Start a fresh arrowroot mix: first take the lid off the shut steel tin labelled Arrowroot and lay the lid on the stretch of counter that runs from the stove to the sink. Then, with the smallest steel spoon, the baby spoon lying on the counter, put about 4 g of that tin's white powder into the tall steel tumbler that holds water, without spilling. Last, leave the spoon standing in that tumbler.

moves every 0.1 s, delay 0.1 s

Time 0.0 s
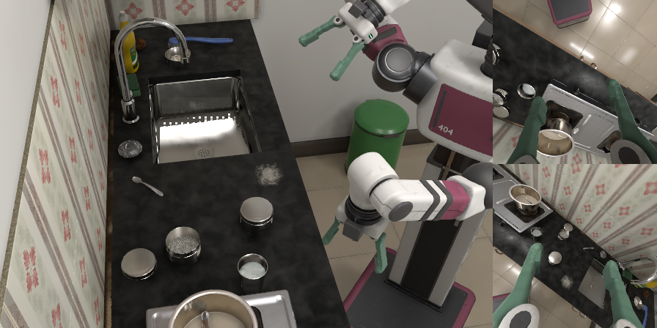C545 R536670500427561469447479582100e558647573 L552723412500600500582500442100e609685423

hold
R500500499
R499501496501498499500
R498504490502494498500
R495507483503491497500
R493510477504488495500
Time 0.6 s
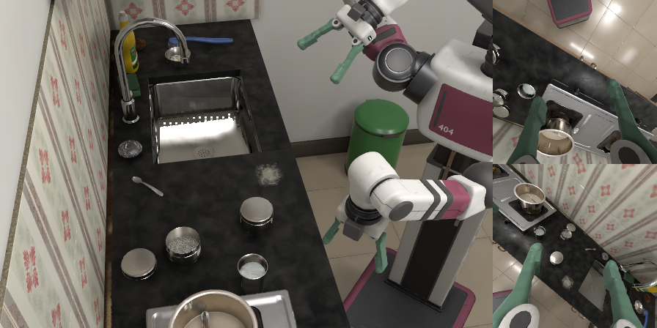C545 R536671497431564466442479578100e556647572 L552722412500600500582500442100e609685423

R492515472505485494500
R490519468505482493500
R489523465504481492500
R488528464502480492500
R487533465500480492500
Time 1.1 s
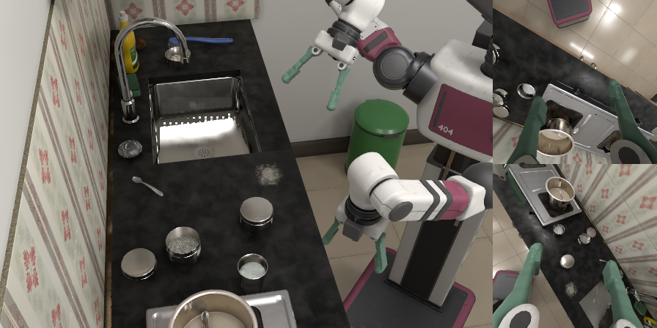C545 R530681480453575454418482554100e544649564 L552723411500600500582500442100e609685423

R484538467498481491500
R482543471496483491500e470540489
R480548476495486492500e479540495
R479552483494489494500
R479556490493492495500
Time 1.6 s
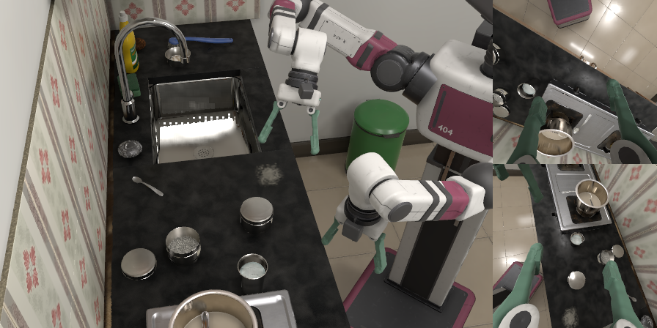C545 R520705465483578439403499526100e527668557 L552723411500600500582500442100e609685423

R478559499494496497500
R479560508495499499500
R481559515496500500500
R484556521497502501500
R487552525499504502500
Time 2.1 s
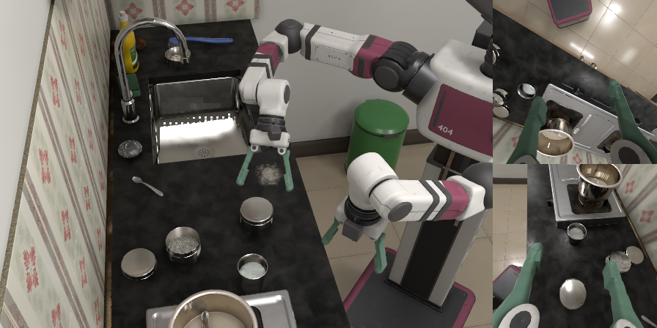C545 R509738468490572431402506520100e527693563 L552723412500600500582500442100e609685423

R490546526500504503500
R494539525501503503500
R496531522501503503500
R498522517501503502500
R499512510
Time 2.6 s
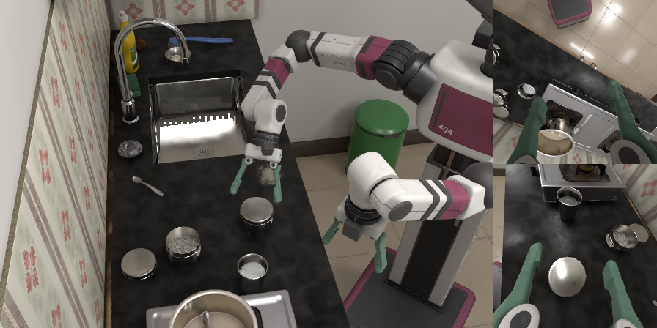C545 R504760481482571432404501526100e535706572 L552723412500600500582500442100e609685423

R500505504
R500501501501500500500
hold
hold
R501505500
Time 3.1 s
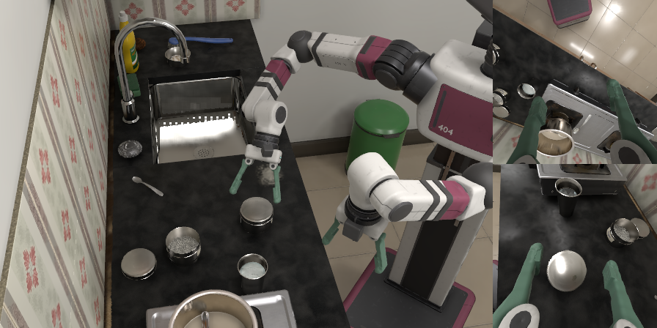C545 R504763483481571432404500527100e537707573 L552723411500600500582500442100e609685423

R501513500
R502523501
R503529501
R502527501
R501521500
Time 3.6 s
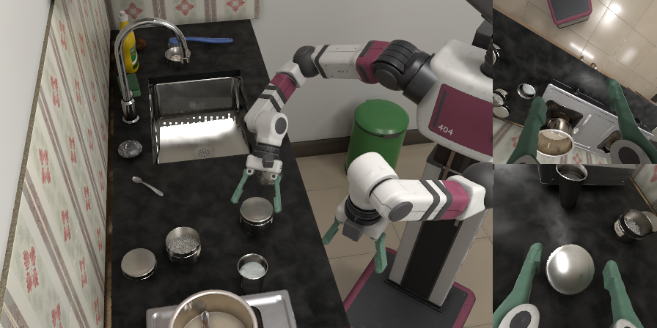C545 R505773483481571432404500527100e541719572 L552723412500600500582500442100e609685423

R500514500
R500508500
R500503501
hold
R500500500
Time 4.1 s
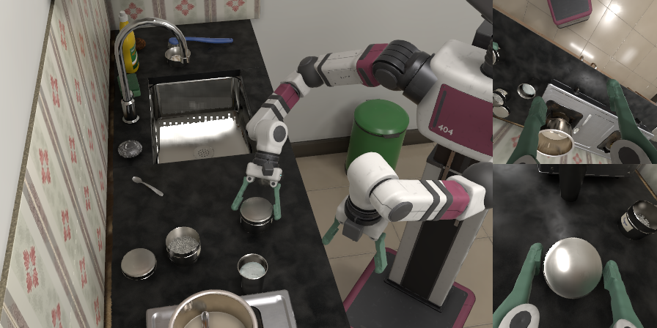C545 R505779483481571432404500527100e545726570 L552723412500600500582500442100e609685423

R500500500500501500478
hold
hold
hold
hold
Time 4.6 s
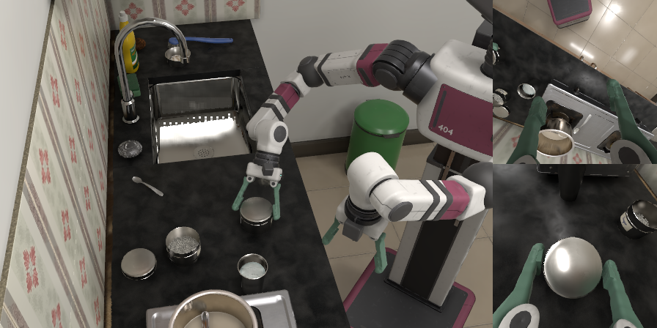C545 R505779483481571433404500528093e545726570 L552723412500600500582500442100e609685423

hold
hold
hold
hold
hold
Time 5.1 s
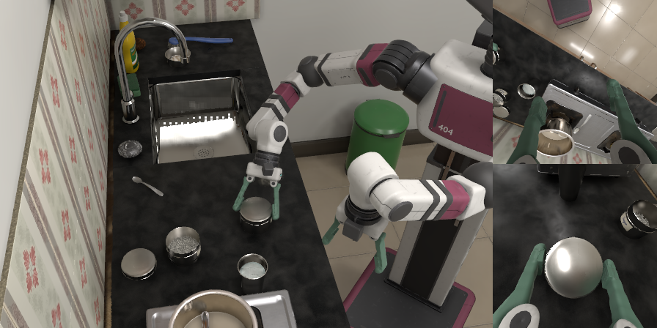C545 R505779483481571433404500528091e545726570 L552723412500600500582500442100e609685423

hold
hold
R500495499 L497502500502499503500
R500488499 L493504501506497506500
R502478497 L488508502511493510500
R505470493500499500500 L484512503516489514500
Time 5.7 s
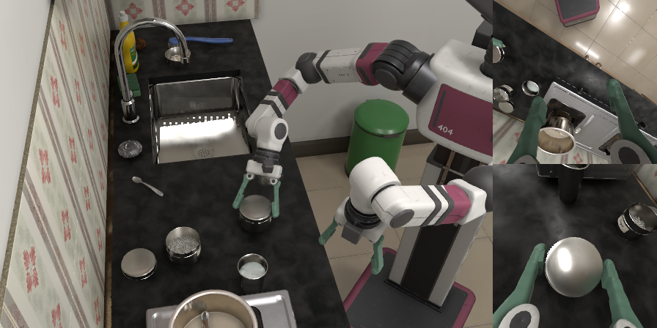C545 R505775483481571433404500528090e544724571 L550724412494600506583509445100e610686422

R511472483 L482515505521486517500
R517479473500498500500 L481517507525484517500
R520485468 L482518507527483516500
R520489467 L484518507528482514500
R520490467499498499500 L487519507529482511500
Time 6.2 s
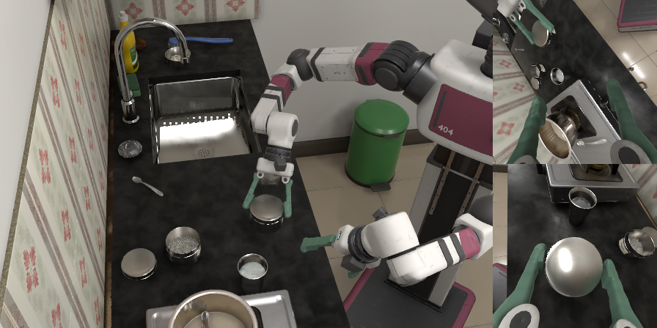C545 R513764471482572433403499526090e537718567 L540733416459582540585550484100e615700416

R521489467 L490521508529482508500
R521489468500498500500 L494524508530481506500
R521490468 L496526507530481505500
R521490467500498500500 L499529506530482503500
R521490467 L501533507530482501500
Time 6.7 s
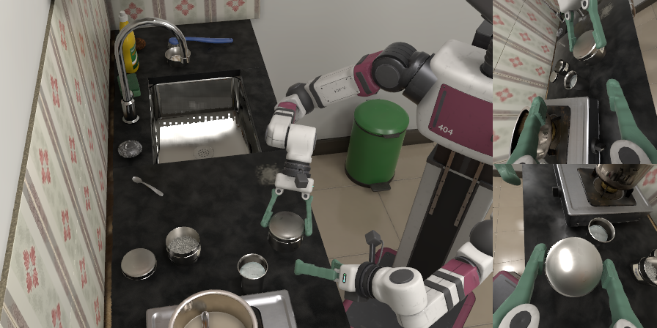C545 R524758452484571432403500523090e536734549 L536746419432546557573552544100e623720418

R521489467500498500500 L503536510530482499500
R521489467 L506538512530483497500
R521490467500498500500 L507537513527484497500
R521490468 L507533512523487497500
R520492469499498500500 L506523509516491497500
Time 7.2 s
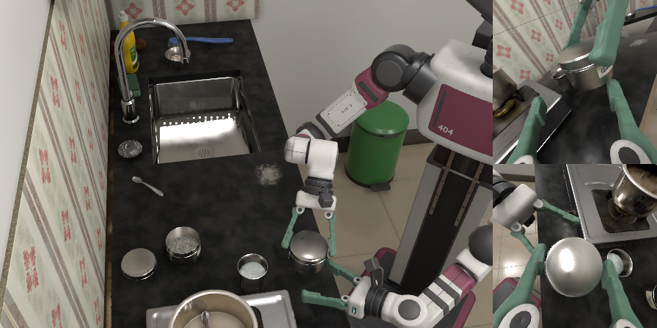C545 R535753434486572432402500520090e542746524 L538766425416518550553512584100e630739430

R518498471 L504514506509495498500
R512510481 L502507504504498499500
R505520492
R501524499
R500522502
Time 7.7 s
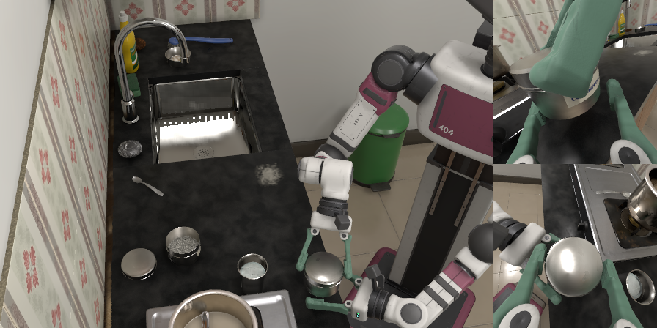C545 R542758423487571431402500518090e554753509 L540772427413514546547500588100e633743435

R500516502
R500510501
R500505500
hold
hold
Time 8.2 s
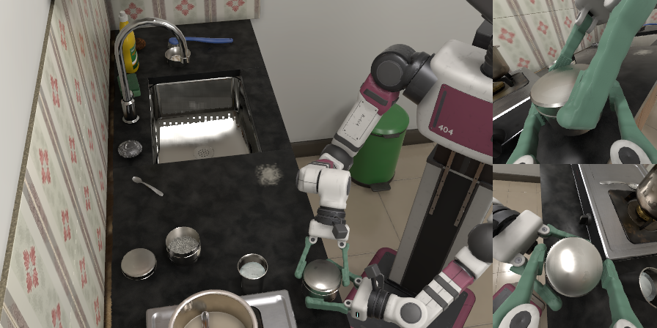C545 R542765423487571431402500518090e559755513 L540771427413514547547500588100e633743435

hold
hold
R501499500 L500500500500500500474
hold
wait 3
R500499500500500500500
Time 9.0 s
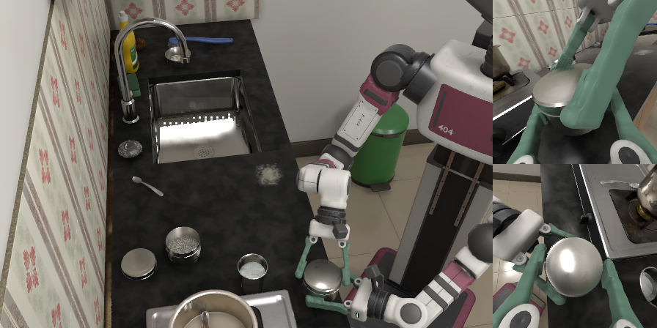C545 R542765423487571431402500518090e559755513 L539771427413515546547500588087e632743435

hold
hold
hold
hold
R499499499
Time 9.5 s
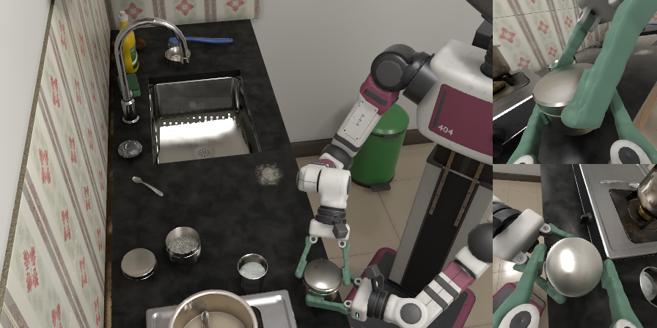C545 R542765423487572431402500518090e559755513 L539771427413515546547500588086e632743435

R499497499
R499495499
R500492499
R500488499
R501481499
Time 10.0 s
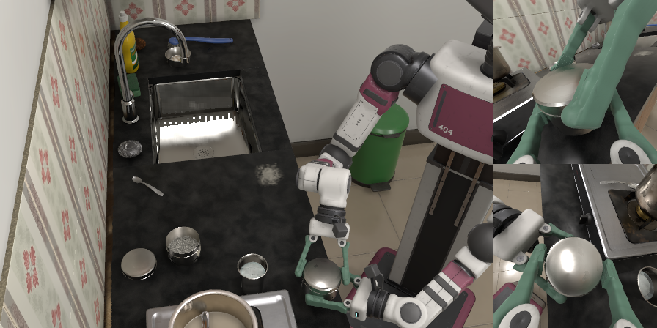C545 R542763423487571431402500518090e558755512 L539771427413515546547499588086e632743435

R500481500
R500483500
R500487501
R500493501
hold
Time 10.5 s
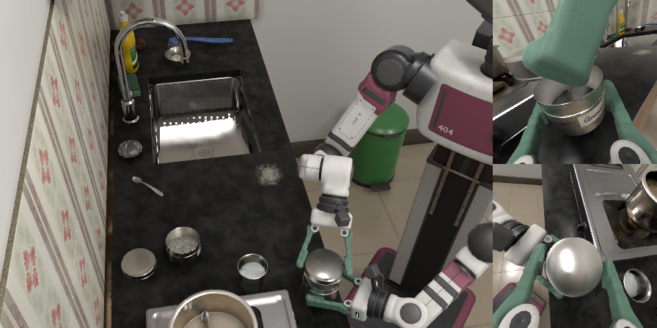C545 R542754423487571431402500518090e553752509 L539772427413514547547500588086e632743435

hold
hold
R497499506500499500500
R493499514500498500500
R488500526500496500500
R483501536500495500500
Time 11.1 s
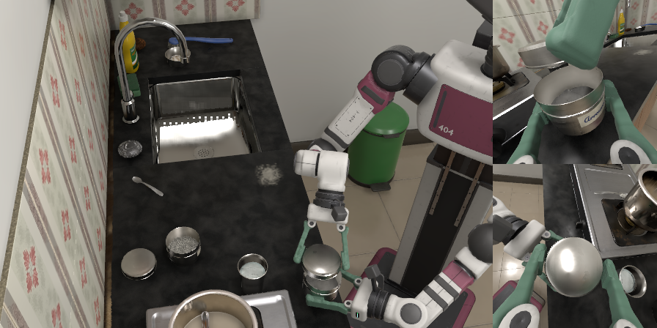C545 R540754427489571431401500516090e549750512 L540772427413514547547500588086e632743435

R480500541500494500500 L500499501
R480503542500494500500
R484516535500495500500
R489531525500497500500
R492541517500498500500
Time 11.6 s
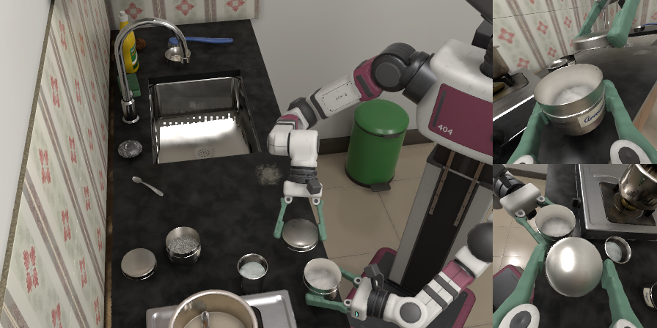C545 R530759448496571430400500506090e537740540 L539771428413515547547500588086e633743435

R494545512
R496545509500499500500
R497542508
R498531506
R500520503500500501500
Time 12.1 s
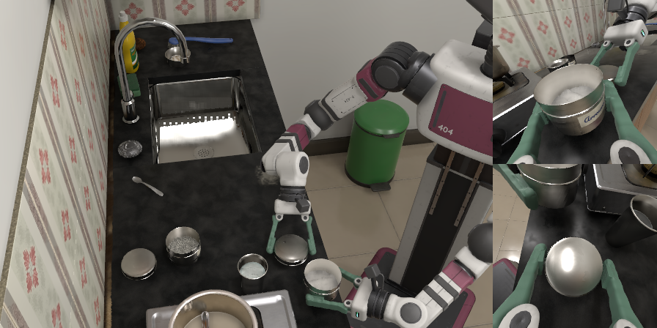C545 R527781454498571430400501503090e550747548 L539771427413515546547500588086e633743435

R501512501
R500507500500500500510
R500503500
hold
hold
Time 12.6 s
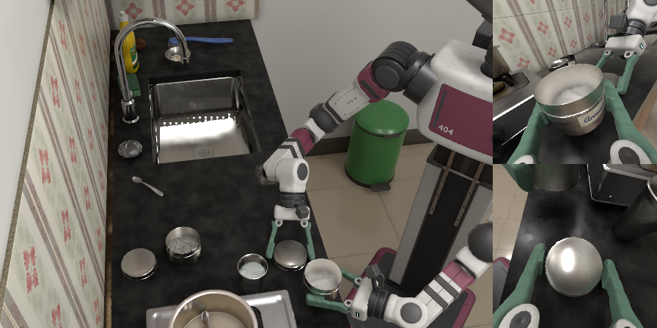C545 R527787454498571430400500503094e553749547 L540771427413514547547500588086e633743435

hold
hold
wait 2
R500495500
R500489500
R501479499
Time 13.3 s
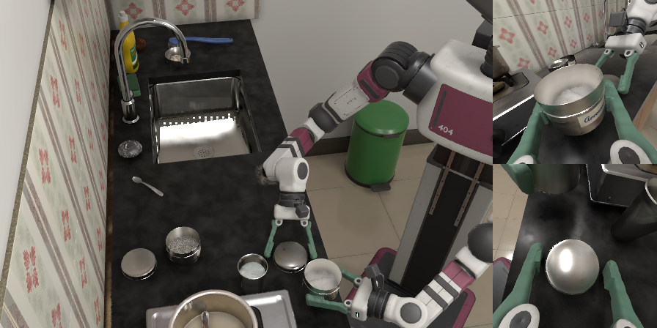C545 R527786454498571430400500503100e553749547 L539771427413514547547500588086e633743435

R502469497
R503460493
R505454489500501500500
R507453487500502500500
R508456484500502500500
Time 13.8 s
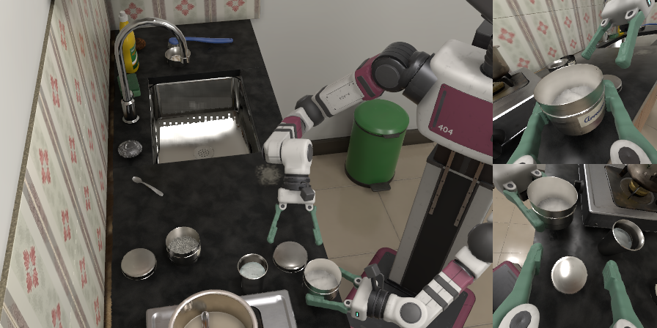C545 R529765451497571430400500505100e543742547 L539771428413514547547500588086e633743435

R513469473500504500500
R518485462500505500500
R521494455500506500500
R522499456500506500500
R518507465500505500500
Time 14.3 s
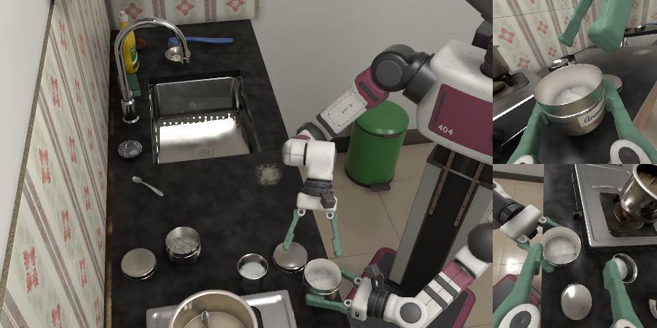C545 R537754432490571431401500514100e543747524 L539771427413515546547500588086e633743435

R513514476500503500500
R506518489
R501519498
R500515501
R500509501
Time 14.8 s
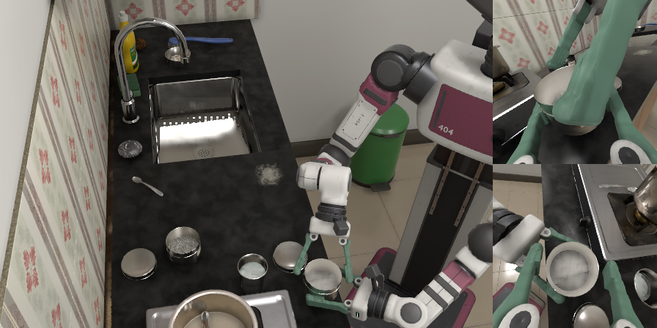C545 R542763423488572431402500518100e557754511 L539771428413515547547500588086e633743435

R500504500500501500500
R500501500
hold
hold
R500500500500500500475
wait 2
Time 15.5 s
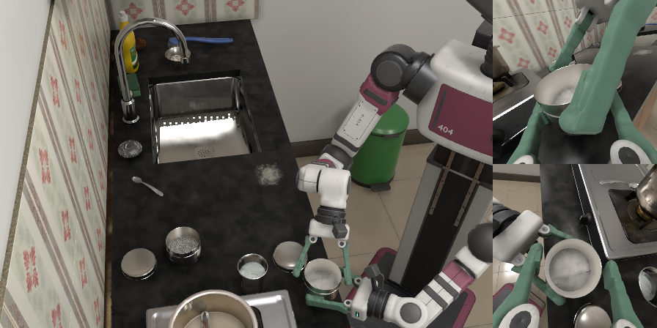C545 R542764423487571431402500519100e559755512 L539771428413514547547500588086e633743435

hold
hold
hold
hold
hold
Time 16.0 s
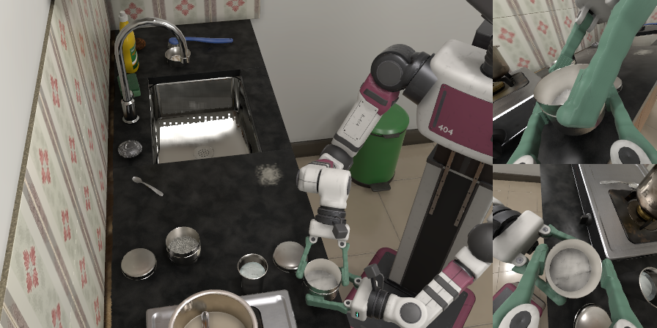C545 R542764423487571431402500519086e559755512 L539771427413515546547500588086e633743435

hold
hold
L501500500500500500514
hold
hold
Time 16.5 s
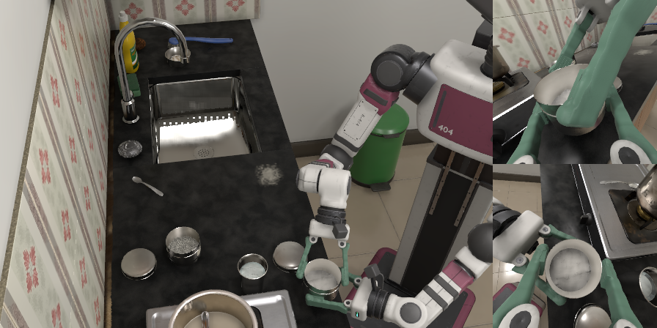C545 R542764423487571431402500519085e559755512 L539771427413515547547500588086e633743435

hold
hold
R501499500
hold
R501496500
R500491500
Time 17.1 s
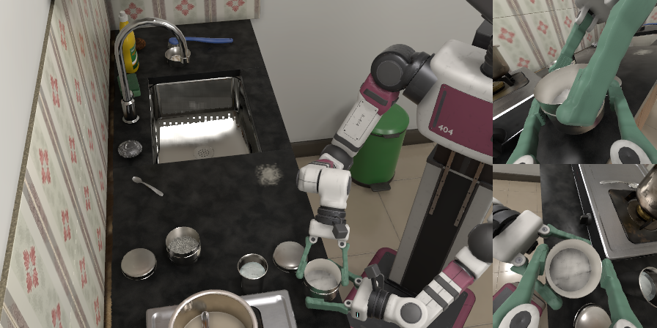C545 R542764423487572431402500519085e559755512 L540771427413515547547500588100e633743435

R500483500
R499478502
R494478510
R488482520
R482493531500501500500 L503499499
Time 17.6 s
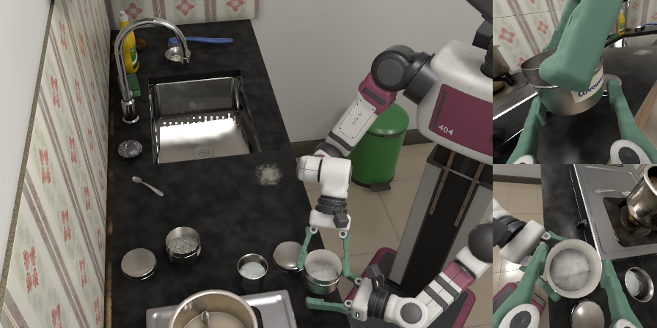C545 R541755425487572431402500519085e552752511 L540771427413515547547500588100e633743435

R477505539500502500500 L509498496
R476510541499502500500 L518496491
R476511541500502500500 L527494487
R476511541 L536491483501501497500
R476511541500502500500 L543488482501502492500
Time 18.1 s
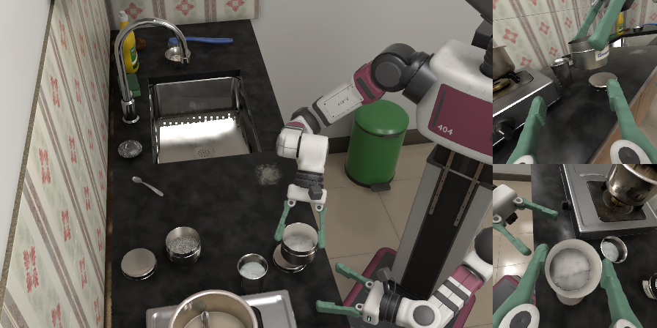C545 R529757445485571432402500522085e539741538 L547770424413515546547500588100e639748435

R475510541 L546488484498501488500
R475510541500502501500 L546489486496500485500
R475511541500503501500 L543489487494499484500
R476511540 L539491487493498484500
R476513538500502500500 L535492487492497485500
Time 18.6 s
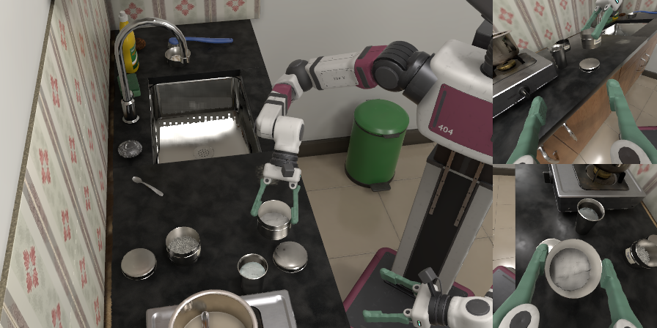C545 R515763468483571432403500525085e536722564 L571764415419537544546494589100e658753431

R478516534 L532492487491496486500
R485522523500502501500 L528493487491495488500
R493527511 L524493489492495490500
R498524503 L517495492494497492500
R500517500 L509497495496498495500
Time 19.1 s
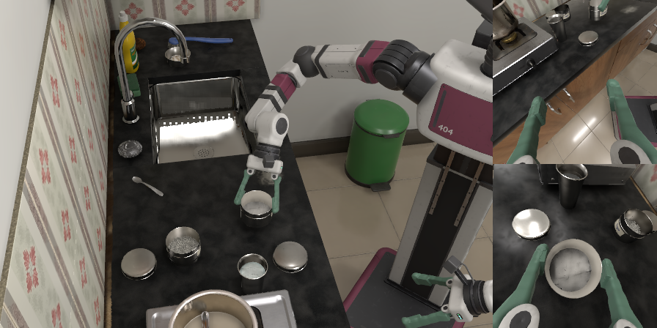C545 R505774483481571432404500527085e542721572 L588760408428563529536498593100e669752425

R501510499 L504498497
R501505500500500500515
L500500500
hold
hold
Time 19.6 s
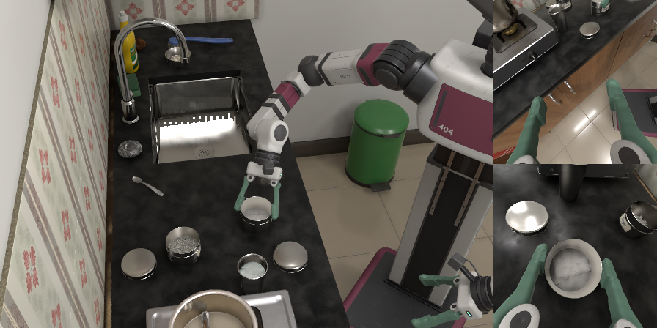C545 R505779484481571432404500528087e545726571 L591759407430567526534500594100e671751424

hold
hold
hold
hold
hold
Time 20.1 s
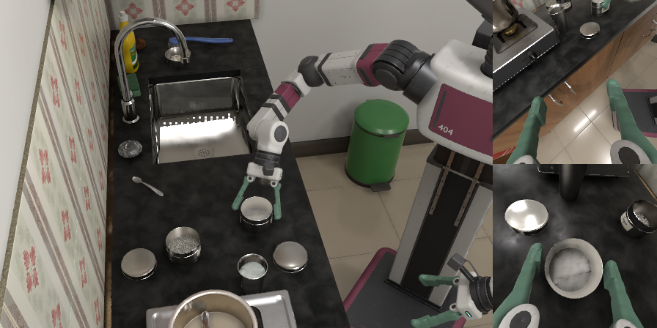C545 R505779483481571432404500528100e545726571 L591759407430567526535500594100e671751423

R500495500
R500489500
R498480500
R493473500500502500500
R475480501500508502500
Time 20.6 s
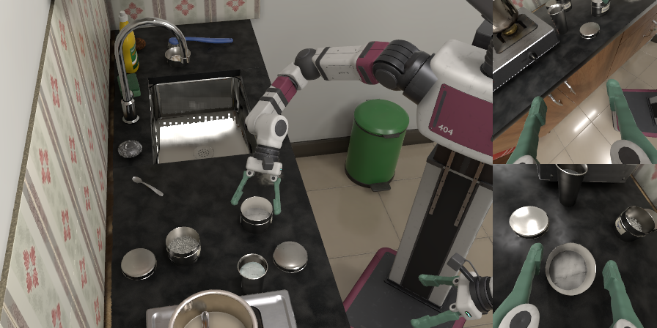C545 R505774483480571433404500528100e543721572 L591759407430567526535500594100e671751424

R455492502500515504496
R446497504499519504500
R444498507498520504494
R444499510498520504500
R445498513498521504500
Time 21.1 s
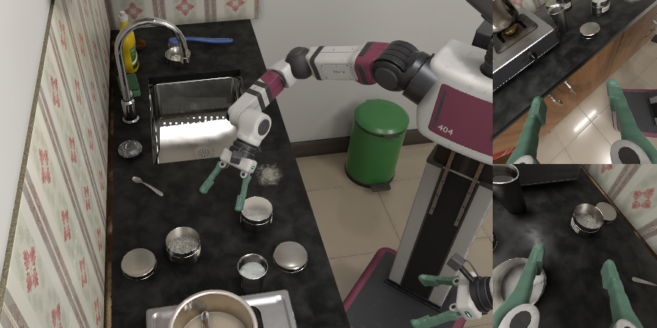C545 R482768485460569440415496552094e536717567 L591759407430567526535500594100e671751424

R446498516498523504500
R447500519497524504495
R450502522497524504500
R453503525497524503500
R457505528497524502500
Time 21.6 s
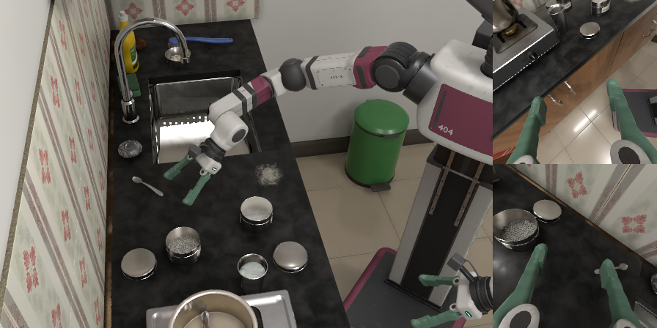C545 R450768496432563462448495585089e531720557 L591759407430567526535500594100e671751424

R462508529497524502500
R468512531497524501500
R473515532497524501500
R481517531499522501500
R488517528500520500500
